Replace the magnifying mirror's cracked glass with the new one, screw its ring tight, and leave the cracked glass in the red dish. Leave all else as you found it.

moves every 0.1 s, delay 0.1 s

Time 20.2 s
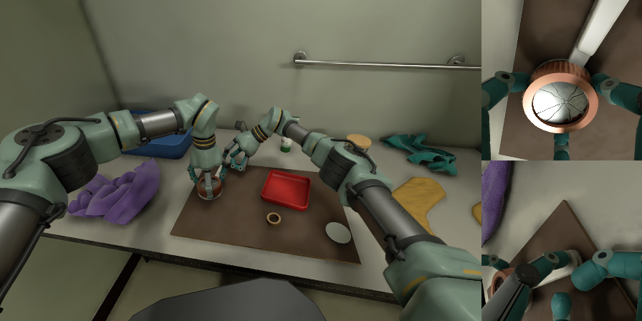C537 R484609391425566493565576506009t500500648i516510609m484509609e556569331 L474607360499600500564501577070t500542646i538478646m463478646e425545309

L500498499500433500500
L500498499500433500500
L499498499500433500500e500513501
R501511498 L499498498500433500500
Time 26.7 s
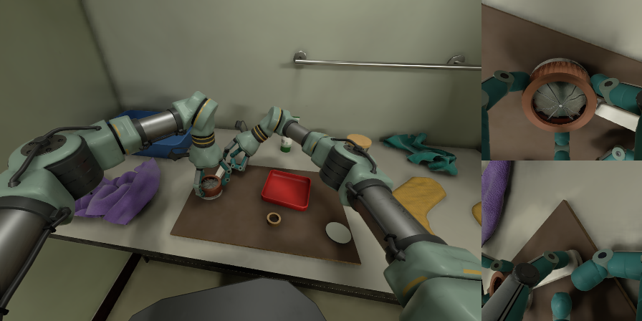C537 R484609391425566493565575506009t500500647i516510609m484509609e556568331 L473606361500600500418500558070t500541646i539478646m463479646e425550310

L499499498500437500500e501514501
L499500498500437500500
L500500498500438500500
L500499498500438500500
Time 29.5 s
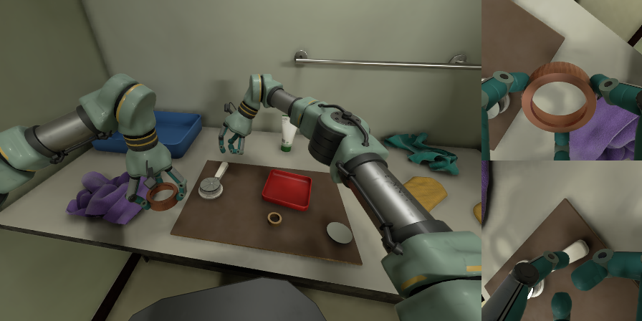C537 R484595391453588496588547507009t500500647i516510609m484509609e545548331 L447591333500600500438500421070t500540646i538477646m463479646e392552295

hold
hold
hold
hold
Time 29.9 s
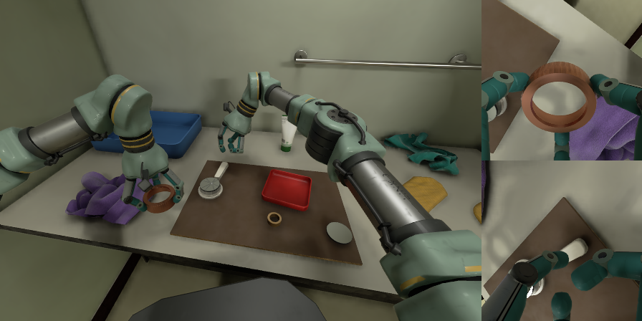C537 R484595391453588496588547507009t500500647i516510609m484509609e544548331 L447591332500600499438499421070t500540646i538477646m463479646e391552295

L501498498
R502499496
hold
hold
hold
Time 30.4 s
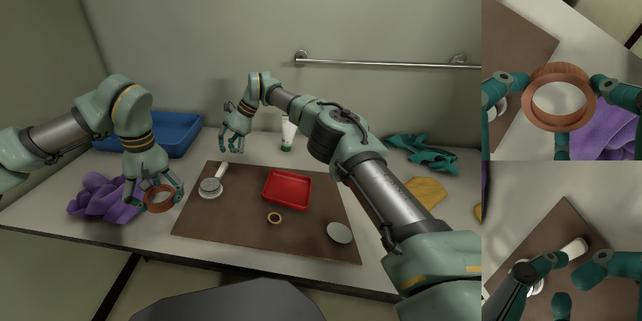C537 R484595391453588496588547507009t500500647i516510609m484509609e545548331 L447591332500600499438499421070t500540646i538477646m463479646e391552295

hold
Rt500496502i501500504m499501504
Rt500476507i509505520m492505520
Rt500453508i529517536m471517536
Rt500436501i543525532m457525532
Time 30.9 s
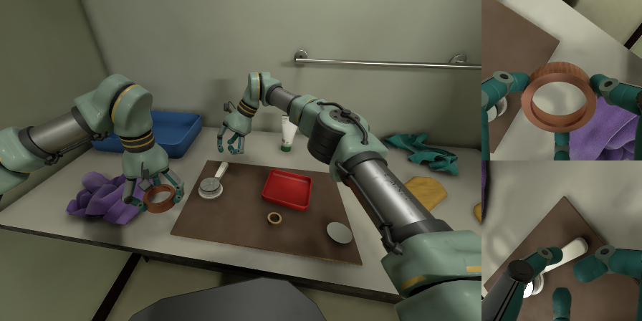C537 R484595391453588496588547507040t500476654i526515631m475515631e545548331 L447591332500600499438499421070t500540646i538477646m463479646e391552295

Rt500445494i545526516m455526516
Rt500464492
Rm486508499
hold
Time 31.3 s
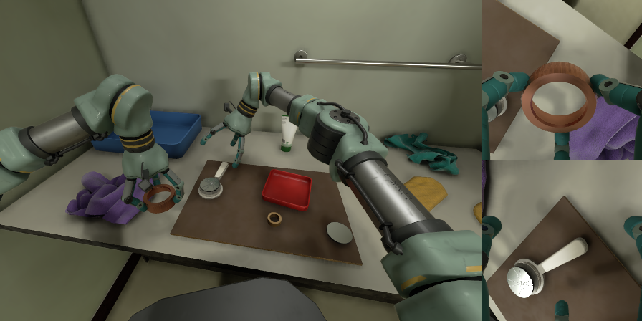C537 R484595391453588496588547507142t500420648i570540647m430540647e545548331 L447591332500600499438499421070t500540646i538477646m463479646e391552295

Rt500498499
R500498494501500498500t500508499i493496500m508495500
R498498488501501496500t500512500i490494500m511494500
R495498481501501492500t500511499i490494499m509495499
R493498474501501490500t500508499i491495499m508495499
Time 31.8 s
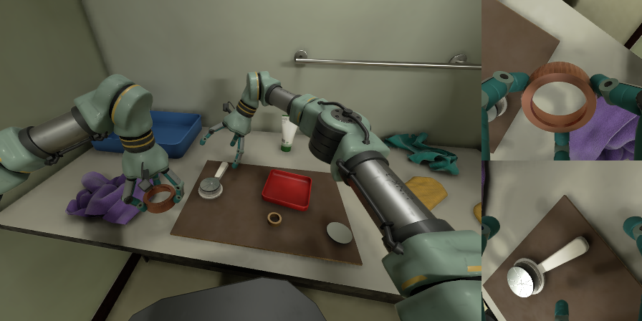C537 R484595389456590496590544506128t500428647i562536647m438536647e548547330 L447591332500600499438499421070t500540646i538477646m463479646e391552295

R490497469501500487500t500506500i490494500m509495500
R489497465501500486500t500505500i489494500m510494500
R488497464501501485500t500506500i489494500m510494500
R488498464501501485500t500507500i491495500m510494500
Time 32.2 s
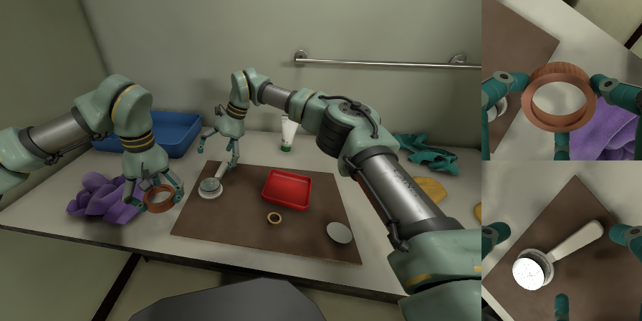C537 R480595377472596498596528506102t500437647i548528646m450529647e548542330 L447591332500600499438499421070t500540646i538477646m463479646e391552295

R490498468501501484500t500508500i495497500m504498500
R491498473502500484500t500508500i497498500m504498500
R493500476501500485500t500509500m503498500
R493501477501501486500t500501500i493496499m507496499
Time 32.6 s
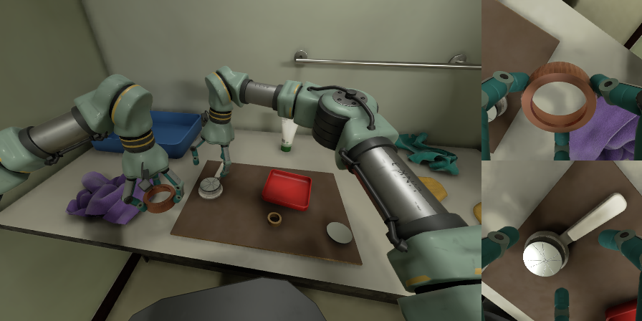C537 R477595369489599500599511506088t500446647i543525646m455526647e542536329 L447591332500600499438499421070t500540646i538477646m463479646e391552295

R493504476501501489500t500512499i479488496m522487496 L501499499
R493508477t500501500i499499500m501499500
R496513481t500501500i507504501m494504501
R498514488
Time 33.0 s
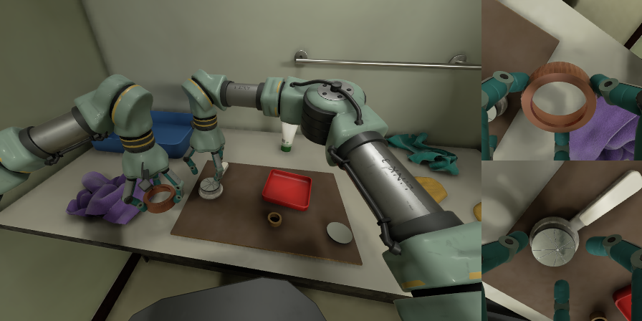C537 R475597360501600501600499505073t500452647i537521646m463521646e538535328 L447591332500600499438499421070t500540646i538477646m463479646e392552295

R500511494
R500506497m498501500 Lt500467487m545523476
hold
hold
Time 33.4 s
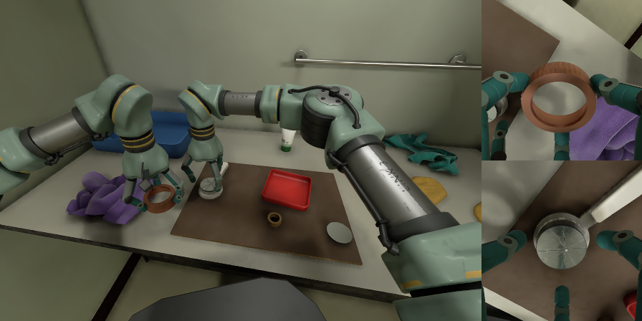C537 R474601359501600501600499505082t500451647i542524646m458525647e538537328 L447591332500600499438499421070t500540646i539477646m463478646e391552295

hold
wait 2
R502499501
hold
R502499501
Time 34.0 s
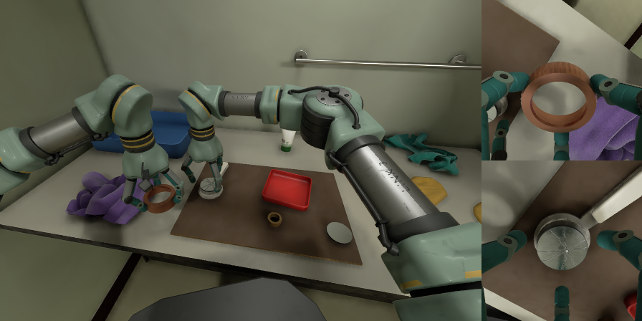C537 R474601359500600501600500505082t500451647i542524646m458525647e538537328 L447591332500600499438499421070t500540645i539477646m463478646e392552295

hold
hold
hold
R500505498499500500500t500501500i499499500m501499500
R500511498t500505500i494497500m506497500
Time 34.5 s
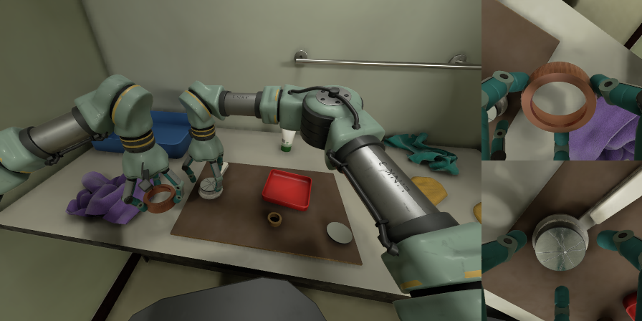C537 R474601360500600500600500505082t500451647i542524646m458524647e538537328 L447591332500600499438499421070t500540645i539477646m463478646e391552295

R500514498t500503500i497498500m503498500
R500512498t500505500i496498500m504497500
R501507498500500501500t500505500i496498500m504497500
Rt500505500m504497500
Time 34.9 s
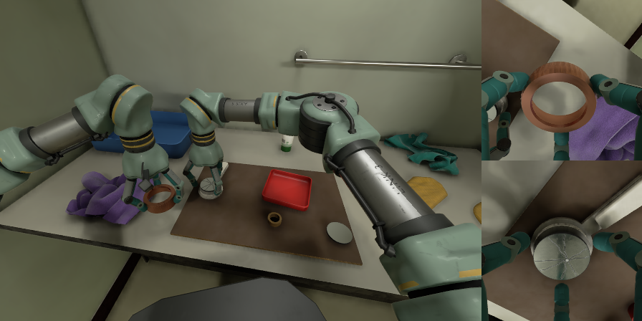C537 R474606359500600500600500505071t500457647i538522646m463521647e538540329 L447591332500600499438499421070t500540645i539477646m463478646e392552295

R501499499t500505500i496498500m505498500
Rt500505500i496497500m505498500
Rt500505500i496497500m505498500
Rt500505500i496497500m505497500
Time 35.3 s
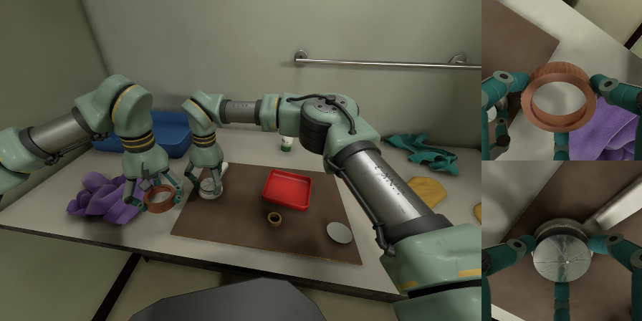C537 R474606359500600499600500505059t500463647i533519647m468519647e538540329 L447591332500600499438499421070t500540645i539477646m463478646e392552295

R501499499t500501500i499499500m502499500
Rt500504499i494497499m506496498
Rt500508497i490494497m510494496
R501497499t500508498m509494497
R503485499
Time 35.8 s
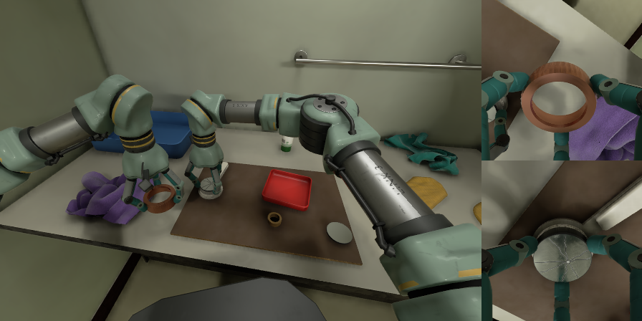C537 R474606359500600499600500505057t500464646i533518646m469518646e538540329 L447591332500600499438499421070t500540645i539477646m463478646e391552295

R507473498
R525471497i491495498m509496498
R544477495
R560486495
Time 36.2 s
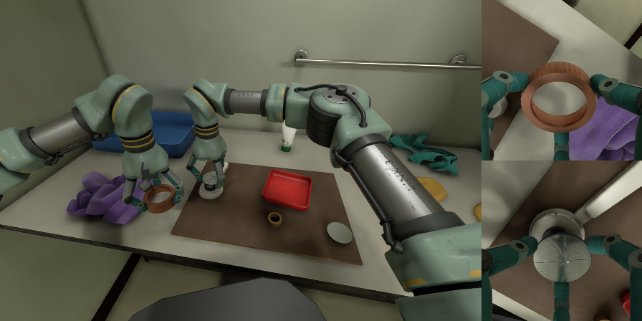C537 R481598359500600500600500505057t500464646i532518646m469518646e546535329 L447591332500600499438499421070t500540645i539477646m463478646e392552295

R566492495e560498499
R568496495
R567498494 Li454523477m544524476
R567500494500500499500
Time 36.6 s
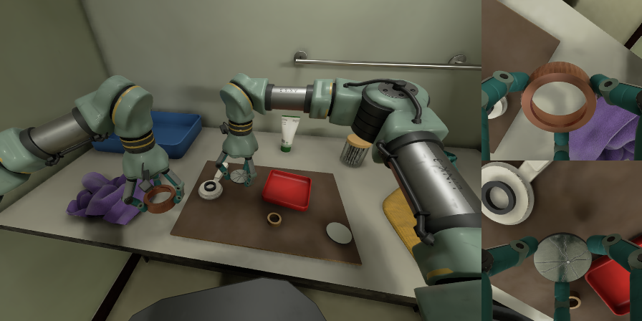C537 R504597357499600500600501505057t500464646i533519646m469518646e568534326 L447592332500600499438499421070t500540645i538477646m463478646e391552295

R567500494
R566504494
R562508494
R549516495
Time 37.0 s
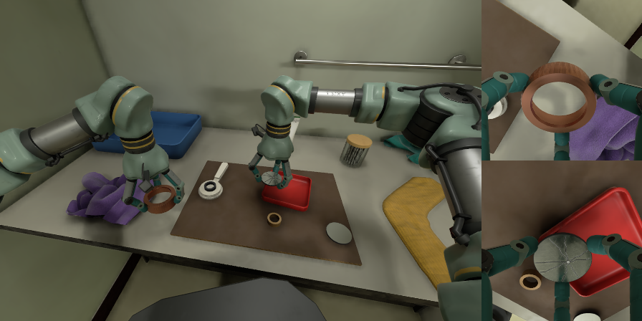C537 R529599355500600500600500505057t500464646i533519646m469518646e588535320 L447592332500600499438499421070t500540645i538476646m462479646e391552295

R534520496
R518517498
hold
R501501499
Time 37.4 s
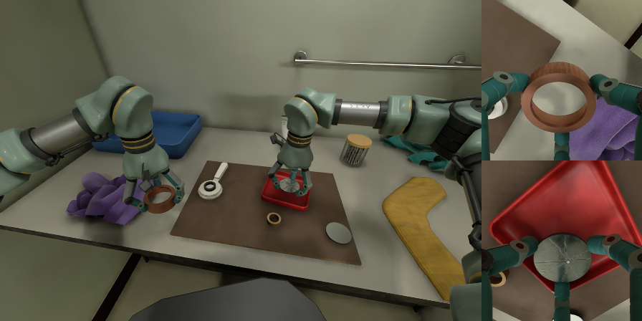C537 R535604355500600500600500505057t500464646i533519646m469518646e595539317 L447592332500600499438499421070t500540645i538476646m462479646e391552295

hold
hold
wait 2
R498498499
hold
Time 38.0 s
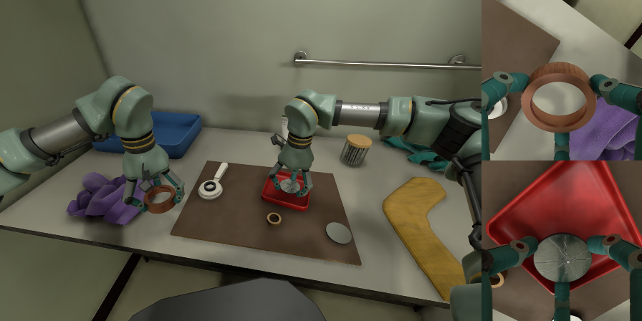C537 R535604355500600500600500505057t500464646i533519646m469518646e595538317 L447592332500600499438499421070t500540645i538476646m462479646e391552295

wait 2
Lt500467488i455524478m545523477
hold
R499499499
R499501499
R499503499
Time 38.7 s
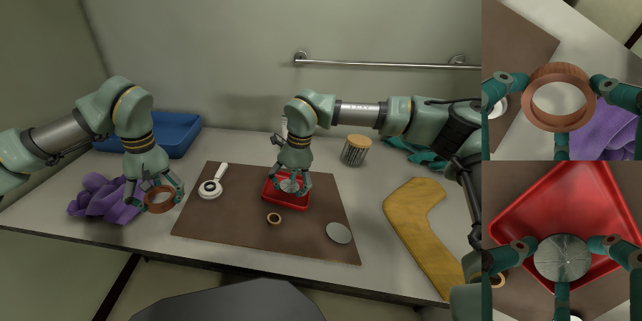C537 R535604355500600500600500505057t500464646i533519646m469518646e595539317 L447592332500600499438499421070t500540646i538477646m463478646e391552295

R500505499
R500505498
R500505498
R500505498
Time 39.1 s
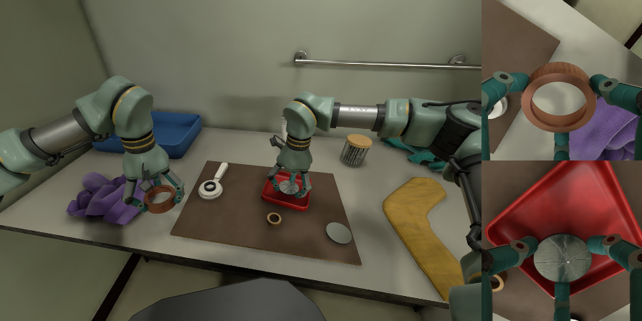C537 R535606355500600500600500505057t500464646i533519646m469518646e595540317 L447592332500600499438499421070t500540646i538477646m463478646e391552295

R500505499
R500505499
R500505499
R499505499
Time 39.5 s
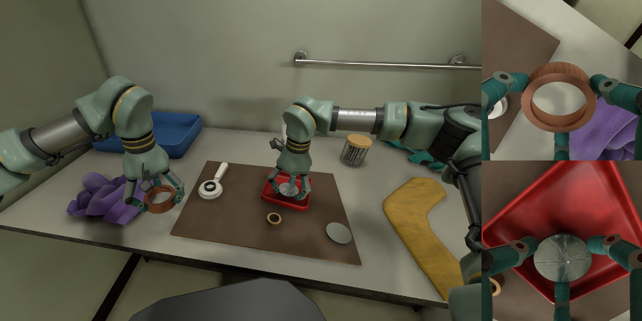C537 R535608355500600500600500505057t500464646i533519646m469518646e595541318 L447592332500600499438499421070t500540646i538477646m463478646e391552295

R499505499
R499505499
R500505499
R500504498
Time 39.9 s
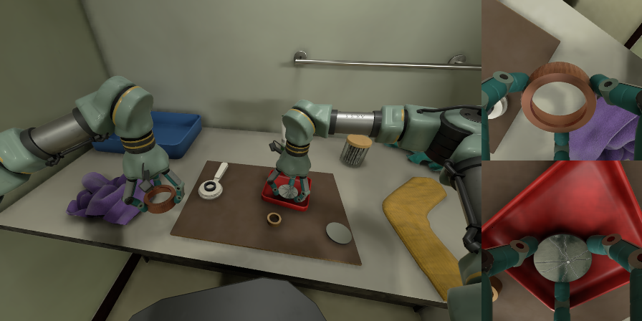C537 R535610355500600500600500505057t500464646i532519646m469518646e595542318 L447592332500600499438499421070t500540646i538477646m463478646e391552295

R500498499
R500498499
hold
hold
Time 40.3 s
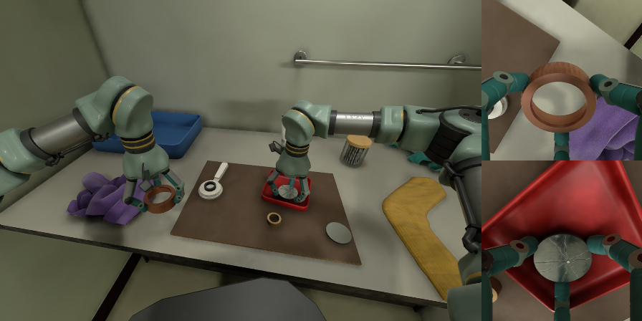C537 R535610355500600500600500505057t500464646i532519646m469518646e594542318 L447592332500600499438499421070t500540646i538477646m463478646e391552295

hold
Ri490495497m508495498
R500499498500499500500t500504499i494497499m504497499
Rt500501500i499500500m501500500
R500498499500498500500t500499500i501500500m499501500
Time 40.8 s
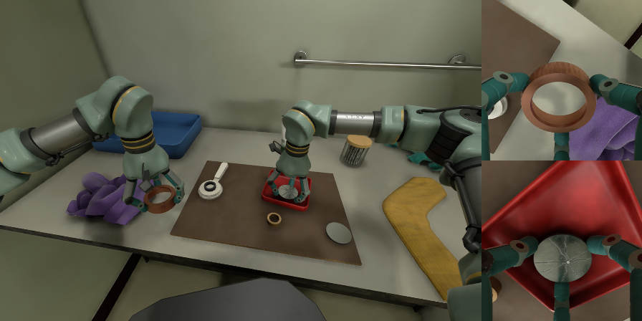C537 R535610354500600500600500506058t500463647i533519647m468519647e595542318 L447592332500600499438499421070t500540646i538477646m463478646e391552295

Rt500497500i503501500m498502500
R500493499t500496500i504502500m497502500
R500480498500501500500
R505471491500502500500t500497500i501501500m497501500
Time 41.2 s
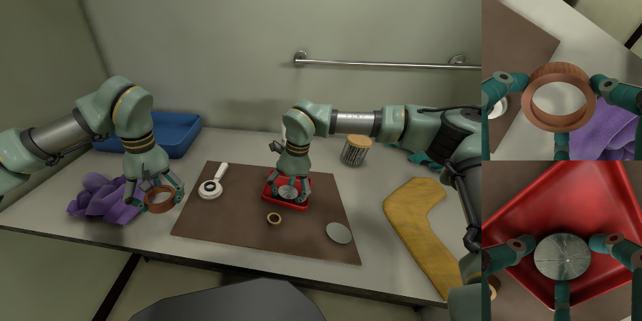C537 R535608354500600500600500507065t500460647i536521647m466520647e595541318 L447592332500600499438499421070t500540646i538477646m463478646e391552295

R515469477
R525476462t500494500i504503500m494503500
R533485452
R536492447i504502500
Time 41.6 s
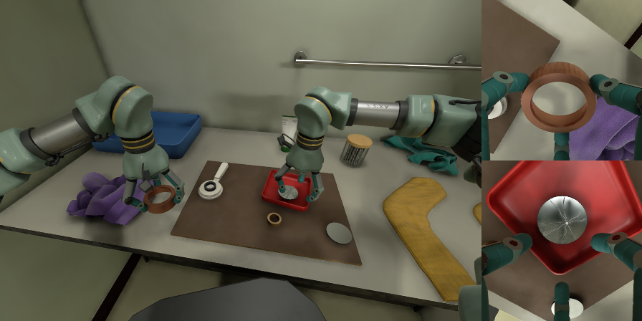C537 R542600344500600500600500505074t500455647i539523647m461523647e604537310 L447592332500600499438499421070t500540646i538477646m463478646e391552295

R537497446
R536501446499500500500
R535507447
R530513454
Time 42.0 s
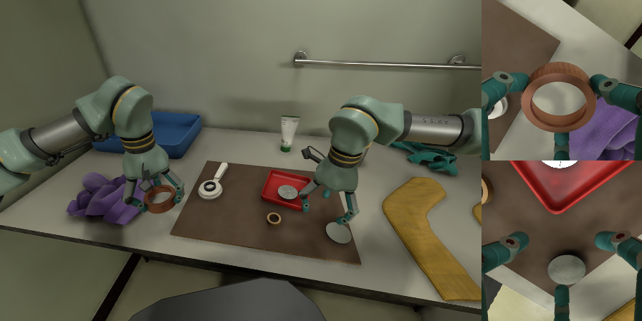C537 R556601324500600500600500505077t500453647i540523647m460524647e619540297 L447592332500600499438499421070t500540646i538477646m463478646e391552295

R521521467
R512521481
R505514492 Li455525477m545522476
hold
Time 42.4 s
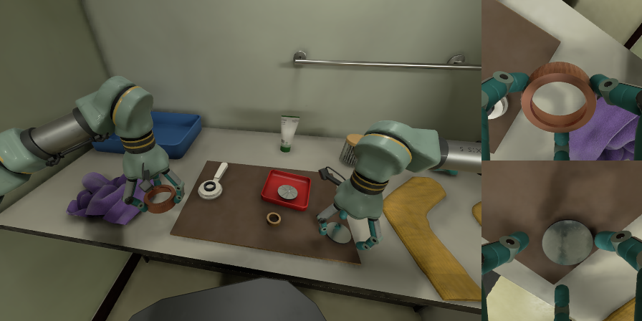C537 R560607317500600499600500505077t500453647i540523647m460524647e625545290 L447592333500600499438499421070t500540646i538477646m463478646e391552295

hold
R499499499
Lt500468488m545523475
R499501501t500502500i497498500m503498500
R500505506t500506499i493496499m507496499
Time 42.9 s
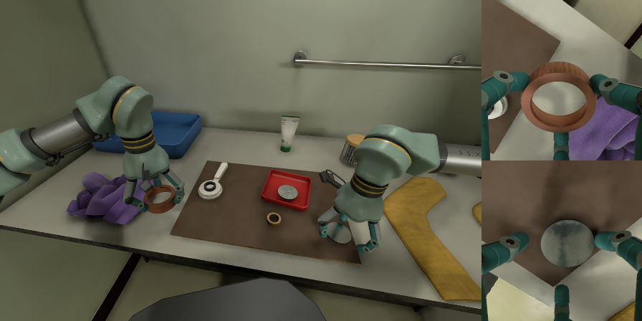C537 R561608317500600499600500505077t500454647i540523647m460523647e625545290 L447592333500600499438499421070t500540645i539477646m463478646e391552295

R500508509501500500500t500502500i498499500m502499500
Rt500499500i501501500m499501500
R499502502
Rm498501500
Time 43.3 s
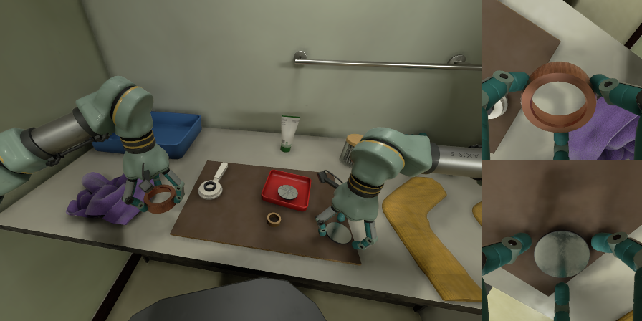C537 R561610320500600500600500505074t500455646i539522646m461523646e625546291 L447592332500600499438499421070t500540645i539477646m463478646e391552295

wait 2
R499499499t500502500i497498500m503498500
R499501500t500506499i493496499m507496499
R499503500t500501500i500500501m500499500
R499505500i502501500m498501500 Li455523477m545524475
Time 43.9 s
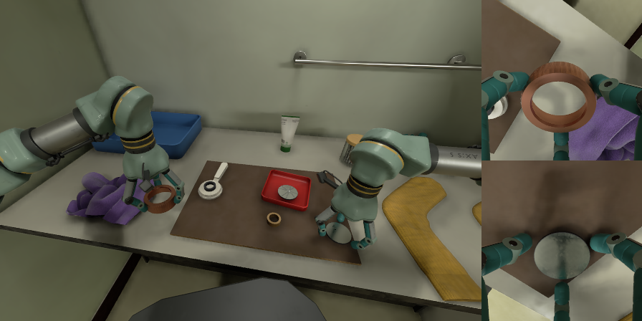C537 R561611320500600500600500505067t500458646i536521647m464520646e625546291 L447592333500600499438499421070t500540645i539477646m463478646e391552295

R499505500
R500505499
R500498499
Ri502501501m499501501
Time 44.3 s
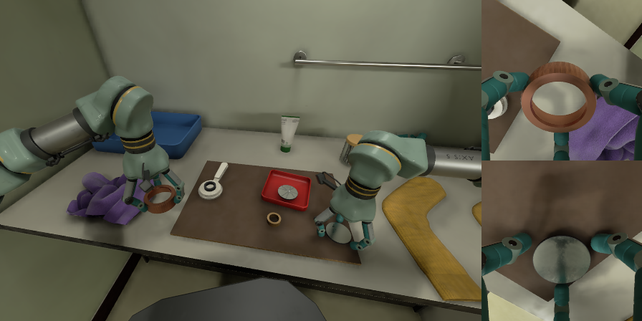C537 R561612321500600500600500505071t500456646i537522646m463522646e625547291 L447592333500600499438499421070t500540645i539477646m463478646e391552295

Ri503501501
Ri501500501
hold
Ri501500500
Rt500501500i499499500m501499500
